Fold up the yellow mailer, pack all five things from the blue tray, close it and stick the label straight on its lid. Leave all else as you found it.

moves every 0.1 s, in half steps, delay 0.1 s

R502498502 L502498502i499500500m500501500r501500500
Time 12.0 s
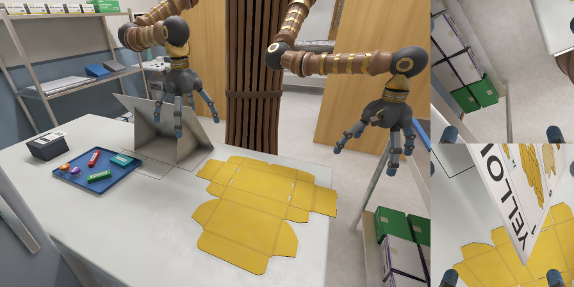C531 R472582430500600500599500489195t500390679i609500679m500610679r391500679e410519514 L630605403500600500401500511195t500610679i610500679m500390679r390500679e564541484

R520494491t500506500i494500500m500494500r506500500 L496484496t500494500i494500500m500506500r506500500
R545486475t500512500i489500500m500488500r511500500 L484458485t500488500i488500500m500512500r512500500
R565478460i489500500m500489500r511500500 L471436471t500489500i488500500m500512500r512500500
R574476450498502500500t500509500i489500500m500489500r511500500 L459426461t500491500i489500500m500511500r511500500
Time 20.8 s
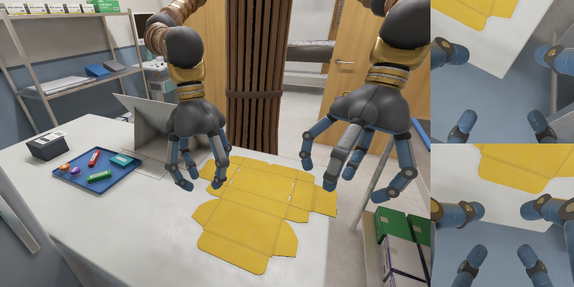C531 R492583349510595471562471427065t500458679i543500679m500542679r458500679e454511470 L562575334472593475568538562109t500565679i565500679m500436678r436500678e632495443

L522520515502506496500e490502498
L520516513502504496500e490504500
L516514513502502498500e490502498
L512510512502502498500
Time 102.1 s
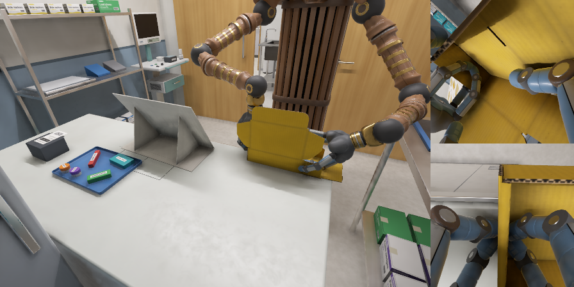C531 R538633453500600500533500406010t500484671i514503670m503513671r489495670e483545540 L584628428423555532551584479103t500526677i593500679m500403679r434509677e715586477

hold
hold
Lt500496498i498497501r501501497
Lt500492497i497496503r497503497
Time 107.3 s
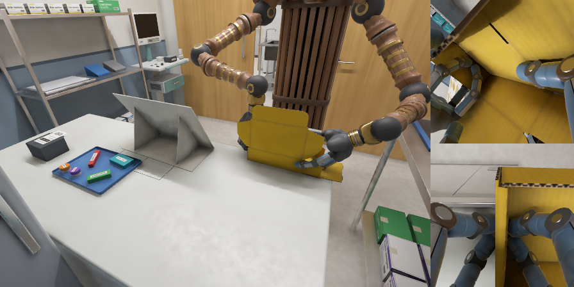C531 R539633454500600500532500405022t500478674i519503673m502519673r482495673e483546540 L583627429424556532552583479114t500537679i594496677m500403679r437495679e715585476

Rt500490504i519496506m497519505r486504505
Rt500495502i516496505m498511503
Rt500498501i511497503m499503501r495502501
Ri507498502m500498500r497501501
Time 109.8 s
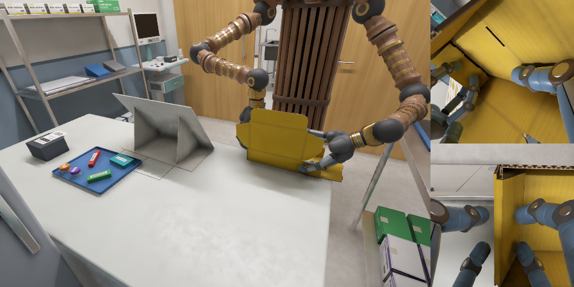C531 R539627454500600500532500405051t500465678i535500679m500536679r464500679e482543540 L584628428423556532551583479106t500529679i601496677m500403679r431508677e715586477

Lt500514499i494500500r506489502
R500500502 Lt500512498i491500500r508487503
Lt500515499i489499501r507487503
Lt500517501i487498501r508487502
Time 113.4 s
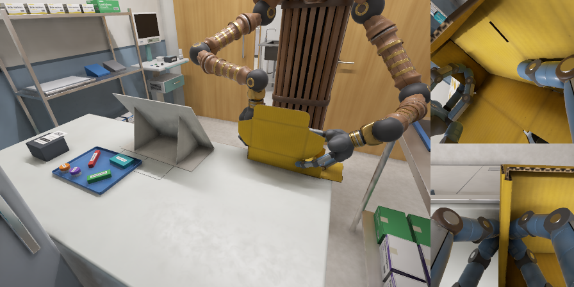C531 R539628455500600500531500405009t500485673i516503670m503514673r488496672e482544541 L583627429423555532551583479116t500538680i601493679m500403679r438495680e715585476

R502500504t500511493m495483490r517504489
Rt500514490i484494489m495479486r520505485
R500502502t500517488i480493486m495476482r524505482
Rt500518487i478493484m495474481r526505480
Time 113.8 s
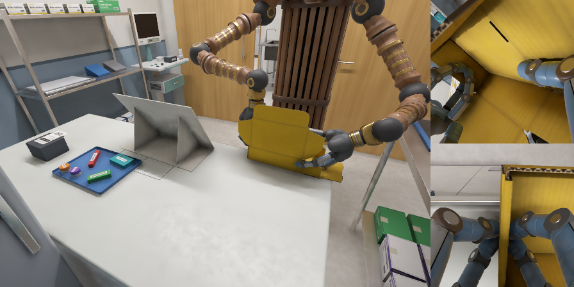C531 R539628455500600500531500405009t500485673i516503670m503514673r488496672e481544541 L583627429423555533551583479116t500538680i601493679m500403679r438495680e715585476

Ri478492484m494474481
Rm494475482
R502508502i478491484
R502516502i477490483m493475482
R502522502
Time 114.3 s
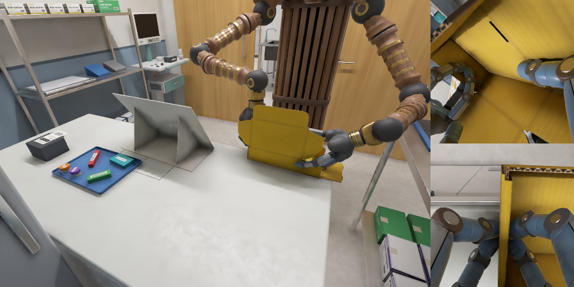C531 R539628455500600500531500405008t500486673i516502670m503514673r488496672e482545541 L583627429423555533551583479116t500538680i601493679m500403679r438495680e715585476

R500532502
R500540502t500517488i478498485m497471478r526504480
R500546502e510514496
R502546504
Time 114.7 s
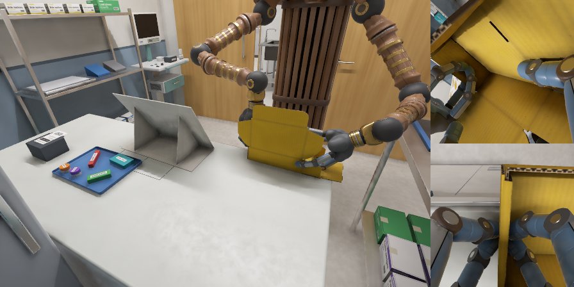C531 R539629455500600499531499405007t500486672i515503669m504513672r489495670e482545542 L583627429423555533550584478116t500539680i601493679m500403679r438495680e714585476

hold
hold
R502516502t500514491i480497487m496475482r522504484
R502500502t500507496i491498495m498488493r511502494
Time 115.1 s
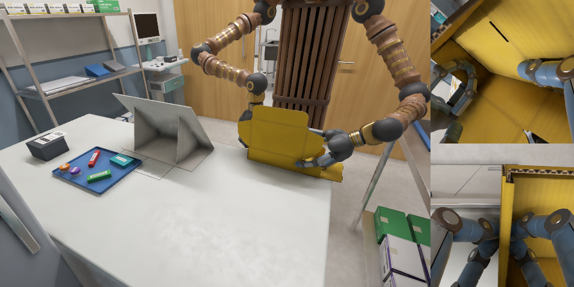C531 R539631455500600499532499405006t500487671i515504669m505512671r490495670e482545541 L583627429423555533551583478116t500539680i601493679m500403679r438495680e714585476

R502498502t500499500i499500500m500499500r501500500
Ri501500500m500501500r499500500
Rt500499500i501500500m500501500r498500500
Rt500490502i511499503m498511502r487502503
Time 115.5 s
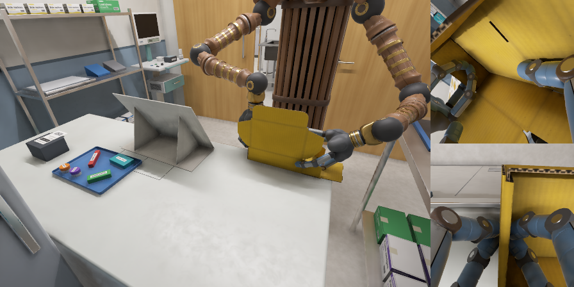C531 R539630455500600500532500405011t500484673i517504670m505514673r488495671e482545541 L583627429423555533551583479116t500538680i601493679m500403679r438494680e715585476

R502500502t500479505i521498507m497520505r478503506
R502498502t500472505i526497507m496526505r475504506
R502494500t500482504i526496507m495525505r480503505
R502492500t500492502i521496504m496521503
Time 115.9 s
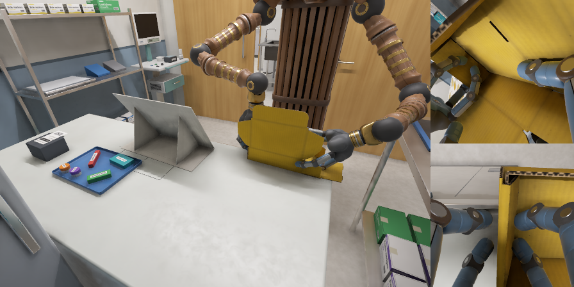C531 R540630456500600500532500405046t500465677i534502676m503531677r470498676e482545541 L583627429423555532551583479116t500538680i601493679m500403679r438495680e715585476

R502492500i516497503m497513502r494501502
R502490500i510498501
R502490498i504499500
R502488498i494501499m499499500
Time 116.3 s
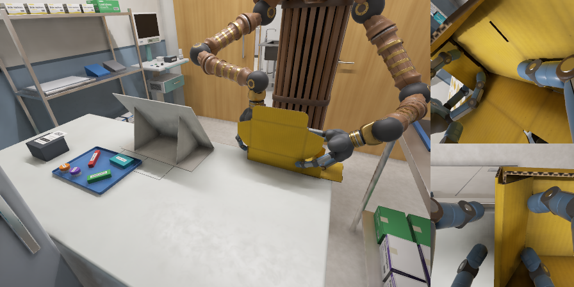C531 R540629456500600500532500405074t500457679i556499680m500551680r458500679e482544541 L583627429423555532551583479116t500539680i601493679m500403679r437495680e715585476

R502470500i489501499m499497500
R500448502i488501499m499496499e492474494
R496440504498500496500i490500499m500494499e482472509
R490444508494500488500i493500499m501494499e475486531
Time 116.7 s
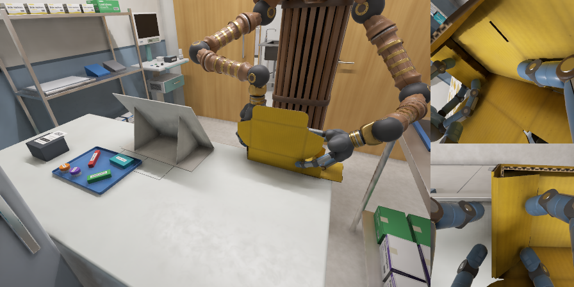C531 R540622455500600500531500405072t500457679i549500679m499549680r458500679e481541541 L583627429423555532551583479116t500538680i601493679m500403679r437495680e715585476

R475460517487500472500e462518579
R459478523481500457500i498500500e460548623
R451492528476500449500
R451500526474500449500i501500500
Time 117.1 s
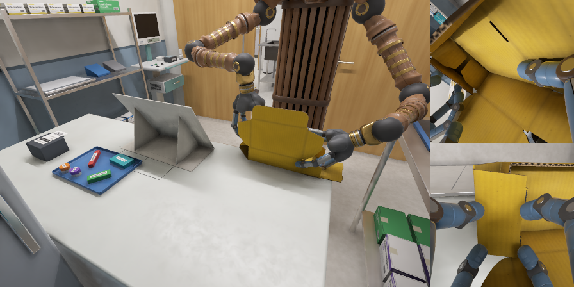C531 R536613458519598490530485406067t500457679i542500679m500544679r458500679e473544557 L583627429423555532551583479116t500538680i601493679m500403679r437495680e715585476

R457512521474500449500
R463524517474500449500
R468530513479500455500
R474526511483500465500e538564549
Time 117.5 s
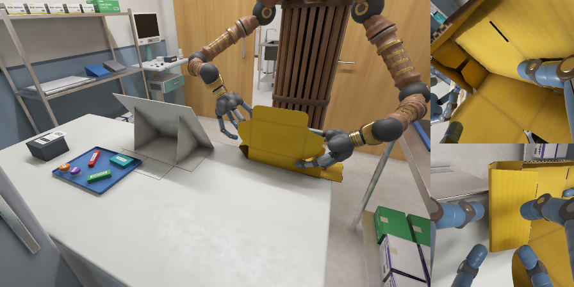C531 R527614462553580473519457412066t500457679i543500679m500543679r458500679e476563584 L583627429423555532551583479116t500539680i601493679m500403679r437495680e715585476

R488514504489502478500e523534523
hold
R502500500500500500500
hold
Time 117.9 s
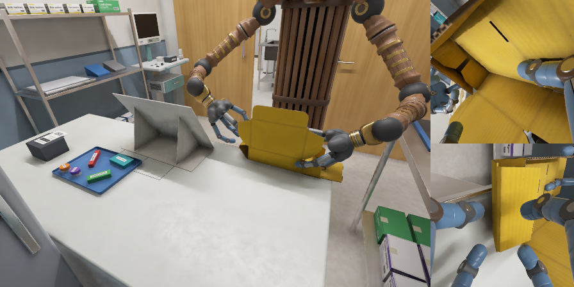C531 R524617463566567466510447416066t500457679i543500679m500543679r458500679e481571591 L583627429423555532551583479116t500539680i601493679m500403679r437495680e715585476

Rt500498500i502500500m500491501r497500500
Rm500492501
Rm500483494r498500500
Rm500483493
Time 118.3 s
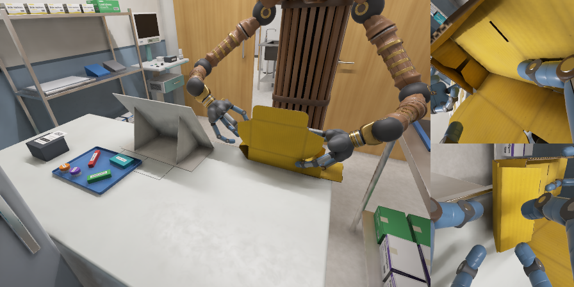C531 R524617463566567466510447416062t500455679i545500679m500537680r456500679e481571591 L583627429423555532551583479116t500539680i601493679m500403679r437495680e715585476

Rm500483492
Rm500484491
Rm500484490
Rm500485490
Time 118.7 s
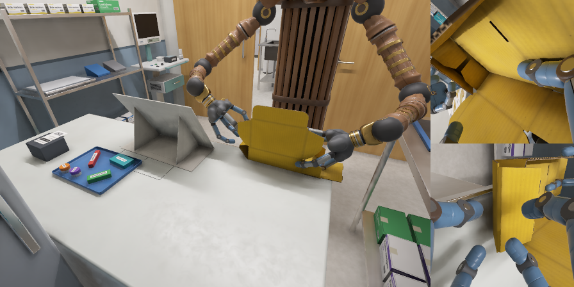C531 R524617463566567466510447416044t500455679i545500679m500519671r455500679e481571591 L583627429423555532551583479116t500539680i601493679m500403679r437495680e715585476

Rm500486489
Rm500486488
Rm500487488
Rm500488487
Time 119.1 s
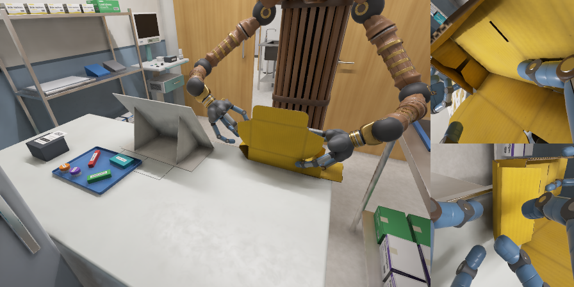C531 R524617463566567466510447416024t500455679i545500679m500499656r455500679e481571591 L583627429423555532551583479116t500539680i601493679m500403679r437495680e715585476

Rm500489487
Rm500490486
Rm500490486
Rm500491486
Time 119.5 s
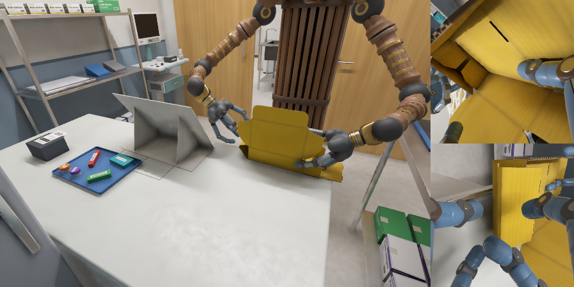C531 R524617463566567466510447416012t500455679i545500679m500487643r455500679e481571591 L583627429423555532551583479116t500539680i601493679m500403679r437495680e715585476

Rm500492485
R504498500m500493485
Rm500494486
Rm500497488
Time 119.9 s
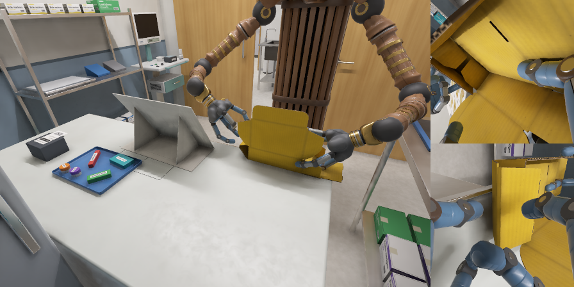C531 R524617463566567466510447416001t500455679i545500679m500476623r455500679e481571591 L583627429423555532551583479116t500539680i601493679m500403679r437495680e715585476

hold
Lt500493498i495511500r505509497
Lt500489496i496513499r504513497
Lt500486495i496513499
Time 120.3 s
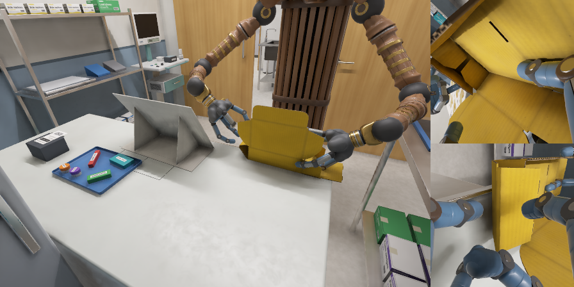C531 R524617463566567466510447416000t500455679i545500679m500474614r455500679e481571591 L583627429423556532551583479113t500536679i600498679m500403679r437497680e715585476

Lt500491496i494511499r508511497
Lt500501500i492504501r512505497
Lt500512504i490497502r516500498
hold
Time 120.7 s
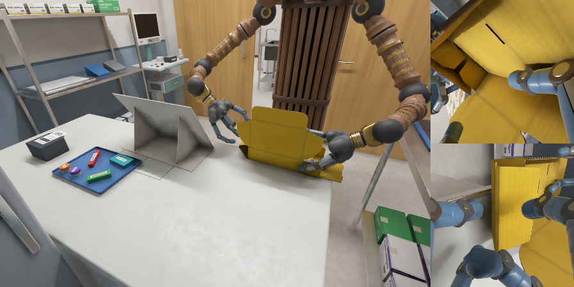C531 R524617463566567466510448416000t500455679i545500679m500474613r455500679e481571591 L584628428423555532551584479101t500524675i599509677m500403679r437507678e715586477

R500500502
Lt500512504i500487502r500488502
Lt500516504i500487502r499487502
Lt500520504i498487502r499487502
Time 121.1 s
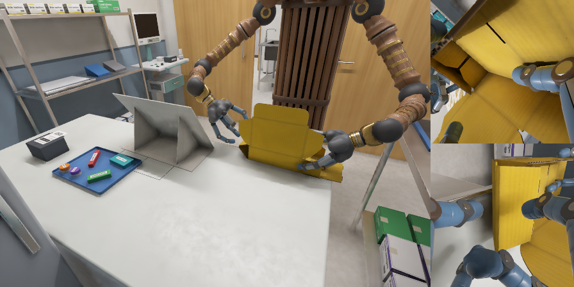C531 R524617463566567466510447416000t500455679i545500679m500474613r455500679e481571591 L583627429423555532551584479109t500531679i598501679m500403679r439502679e715586477

Lt500520503i497491502r503489500
Lt500518501i494497501r507494498
Lt500514500i493504501r511501497
hold
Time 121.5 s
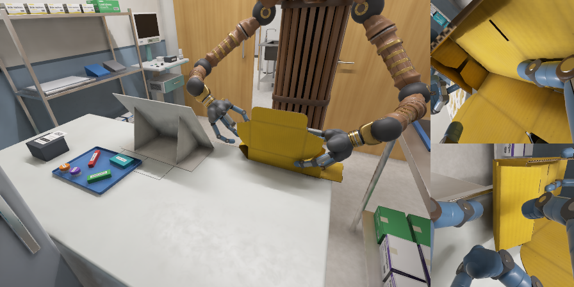C531 R524617464566567466510447416000t500455679i545500679m500474613r455500679e481571591 L583627429423555532551583478116t500539680i599492680m500403679r436492680e714585476

hold
hold
hold
R522516499496502492500
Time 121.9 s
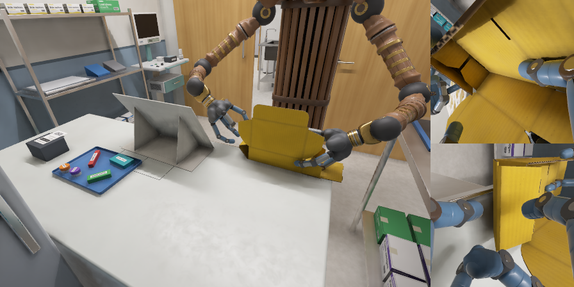C531 R524617464566567466510447416000t500455679i545500679m500474613r455500679e481571591 L582626429424556532551583478117t500540679i597495679m500403679r439494679e714585476

R540532497494504486500
R550526488494504488500
R551508478498502496500
R553494474506500512500e485480462
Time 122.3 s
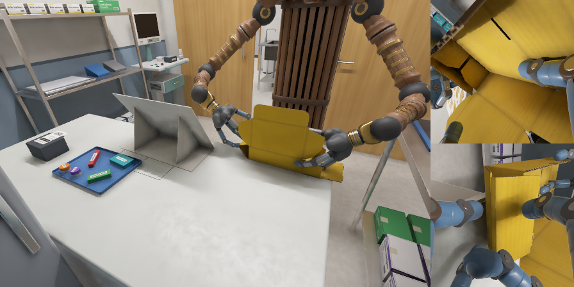C531 R532622462570560462504444418000t500455679i545500679m500474613r455500679e487578593 L582626429424556532551583478117t500540679i597495679m500403679r440494679e714585476

R549486474515500528500
R539486477521500543500r500501499
R533494481528500551500r500502499
R526502485530500555500r501503499
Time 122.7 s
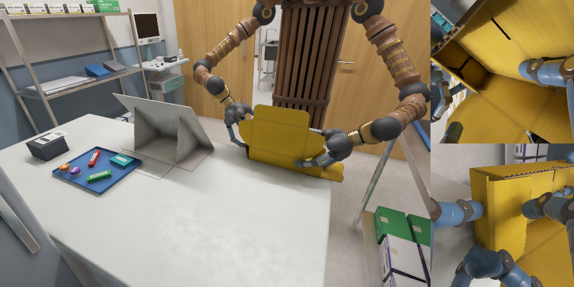C531 R540621457558576470514454412000t500455679i545500679m500474613r455499679e481569581 L582626429424556532552583478117t500540679i597496679m500403679r440494679e714585476

R522510489528500557500t500501500r501504499
R518520491528500557500t500502499r502504500e510420366
R514526494530500555500t500501500e532430361
R502526500528500551500t500499500i499500501r501500502e540446381
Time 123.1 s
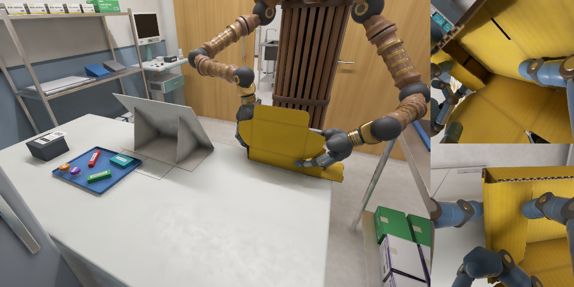C531 R543624456521597488527483405000t500456679i545500679m500474613r455502678e478551555 L582626429424556532552583478117t500540679i597496679m500403679r440494679e714585476

R488522506523500545500i498500501r501498502e539460409
R476510511521500539500t500499500i497499501r499497501e536462425
R472502513519500537500i496499500r499498499
R480504511515500530500i495498498
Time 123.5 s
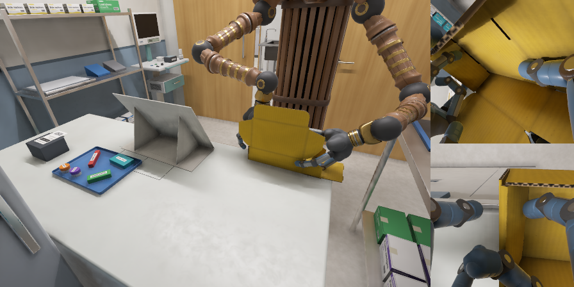C531 R538628457485599508528512405000t500455679i546501680m500474613r456501680e485541534 L583626429424556532552583478117t500540679i597496679m500403679r440494679e714585476

R490512506511500520500i494497496
R494516504i496496497
R494520504i494494496
R494526504502498502500i493493497m501501504
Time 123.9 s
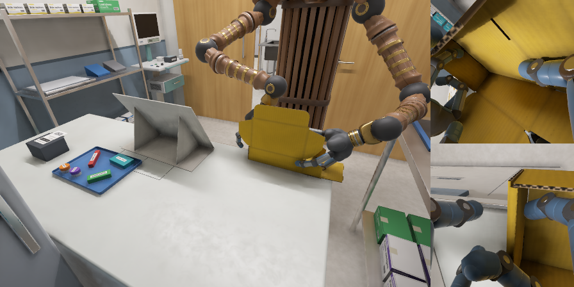C531 R537629458474595514526521406000t500455679i546501678m500474610r455500679e490539526 L583626429424556532552583478117t500540679i597496679m500403679r440494679e714585476

R492530506i492493498m501502508
Ri492493500m503504514
R492524510i492495501m504505515
Ri492496501m505505515
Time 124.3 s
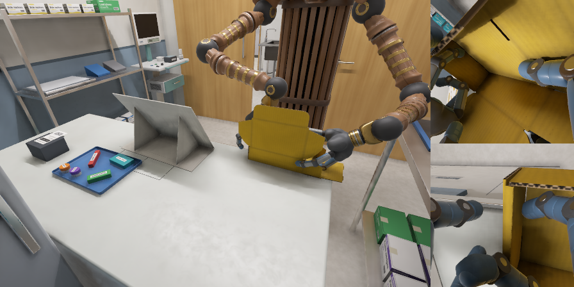C531 R537630457474596514526521406000t500455679i545499678m499471606r455500679e491539526 L583626429424556532552583478118t500540679i597496679m500403679r439494679e715585476

hold
L504516500
R494524510
R498514510
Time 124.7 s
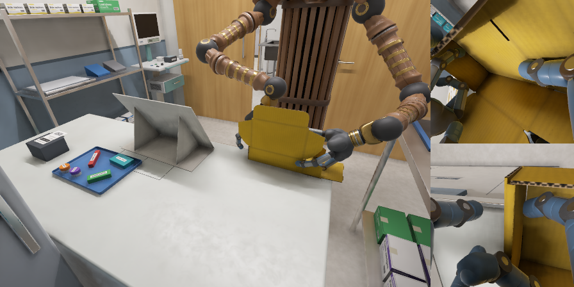C531 R537630457474596514526520406000t500455679i546499680m500471606r455500679e491540526 L583627429424556532552583478117t500540678i597496679m500403679r439493679e715585476

R502504508500498502500
R508498504498498498500
R512494500498498494500i499500497m499503505
R516492496498498490500i503500497m496503504
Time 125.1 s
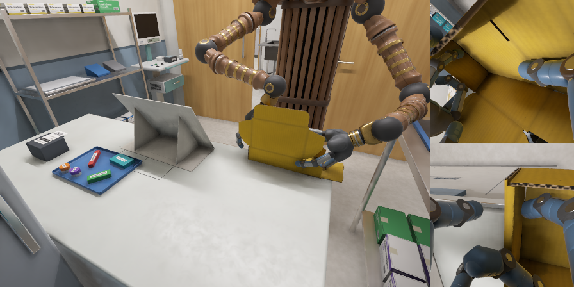C531 R537629458476596512526519405000t500455679i543499680m502474613r455500679e490540527 L583627429424556532552583479117t500540678i597496679m500403679r440493679e715585476

R516492496496498490500i507503498m494502502
R510494498496500494500i506501498m497500499
Ri504501500m501499498e498494500
Ri500499501
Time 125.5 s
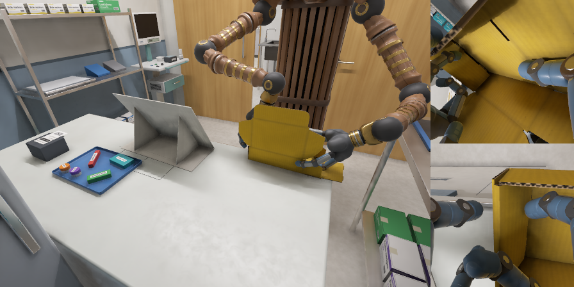C531 R540628456481598510527515405001t500455679i549502677m497476615r455500679e489540529 L583627429423556532551583479117t500540678i597496679m500403679r440493679e715585476

Ri493497502
Ri492496502m501499499
Ri492495502 L500500500500500500500
R500498500i491495500
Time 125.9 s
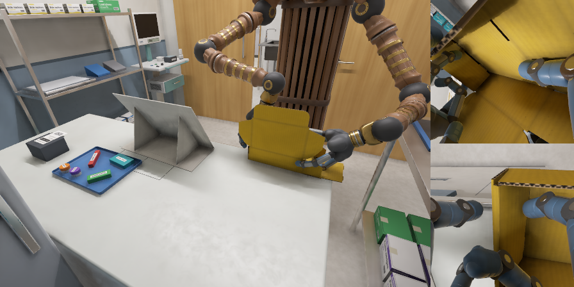C531 R540628456481598510527515405000t500455679i546500680m500474614r455500679e489539529 L583627429424556532552583479117t500540678i597496679m500403679r440493679e715585476

Ri492497499 Lt500492501i501505499r501508500
Ri494499497 Lt500488502i501507498r500512500
Ri500503497 Lt500490503i500509498r501513500
Ri508505498 Lt500493500i497508499r503512499
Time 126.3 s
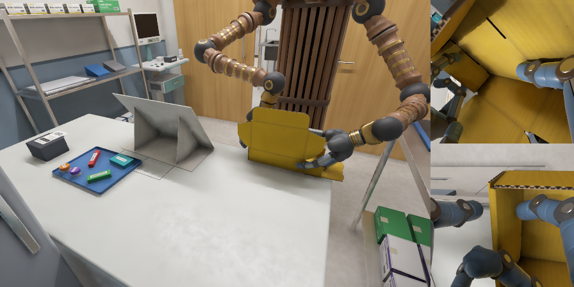C531 R541628456481598510527515405000t500455679i539497679m500474613r455500679e489539529 L583627428424556532552583479111t500534679i600501678m500403679r438502679e715585476

Ri508507498 Lt500501499i494504501r505506499
R498502504i510506499 L502502504500500502500t500503499i492498503r507498500
R496502506i509502501 L502512504500500504500
R496502506i506497503 L502514504500500506500
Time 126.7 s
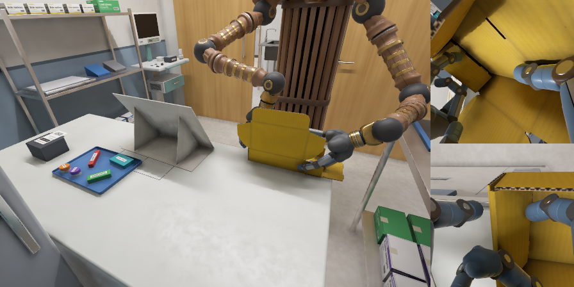C531 R540628456481598510527515405000t500455679i547504677m500474613r455500679e489539529 L583627429423555532551583479110t500533679i599505677m500403679r438508679e715586477

Ri496491503 Lt500503500i498496501r502492499
Ri492487502 L498512504t500508500i497495501r504487498
Ri492487501 Lt500512500i496493501r506487497
Ri489490499 Lt500517501i494494502r508487497
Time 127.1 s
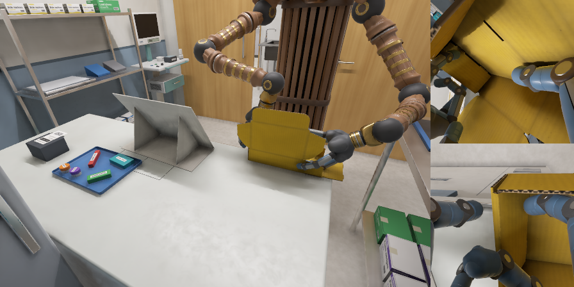C531 R540628457481598510527515405000t500455679i548496680m500474613r455500679e488539529 L584627429423555532551583478107t500530677i599500678m500403679r438499679e715586477

Ri487497497 Lt500521502i492496502r511493497
Ri487506495 Lt500523504i490500503r512498499
Ri493513496 Lt500523505i493504503r513507500
Ri501513497 Lt500519506i495507502r510513501
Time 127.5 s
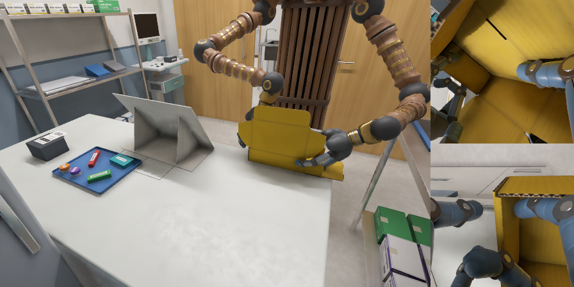C531 R539628457481598510527515405000t500455679i538495678m500474613r455500679e488540529 L583627429424557531552582477116t500539678i597497679m500403679r442493677e715585476

Ri509513498 Lt500513506i498508502r507513502
Ri511508500 Lt500509505i499509500r504513501
Ri515500503 L504516502504500506500t500505505i501506499r502511500
Ri513489504 Lt500503502i502500497r501506498
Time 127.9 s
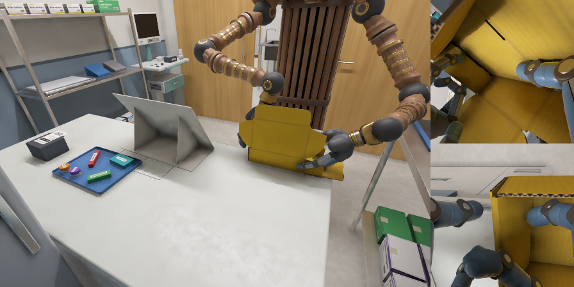C531 R540628457481598510527515405000t500455679i544510676m500474613r455500679e488540529 L583627429423555532551583478114t500537680i598504680m500403679r442504680e715586477

Ri505487504
Ri496487502 Lt500501496i501490499r500488497
Ri491487501 Lt500505496i499487501r500487497
Ri488489499 Lt500509496i498487502r501487497
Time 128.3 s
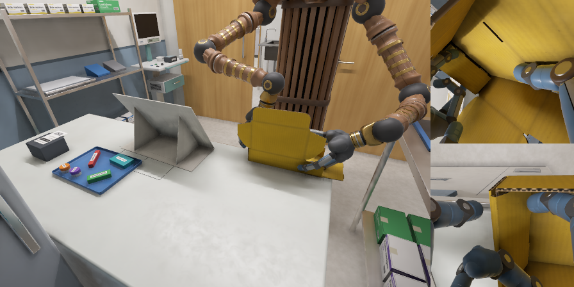C531 R540628457481598510527515405000t500455679i553497681m500474613r455500679e488540529 L584627429423556532551583478108t500531678i601501678m500403679r438504679e715586477

Ri488493498 Lt500513498i496490503r505488497
Ri491497498 Lt500518502i494498503r508493499
Lt500521506i492508503r511498501
hold
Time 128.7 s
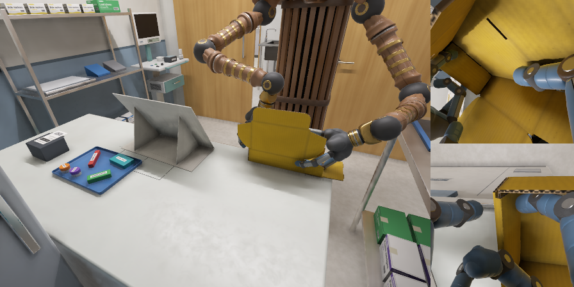C531 R540628457481598510527515405000t500455679i545490680m500474613r455500679e488540529 L583627429424556532552583478109t500532674i601490679m500403679r437492677e715585476

hold
Lt500494501i500508498r502511500
Lt500489501i503511497r501513500
R500498500500498500500 Lt500486500i506512495r501513500
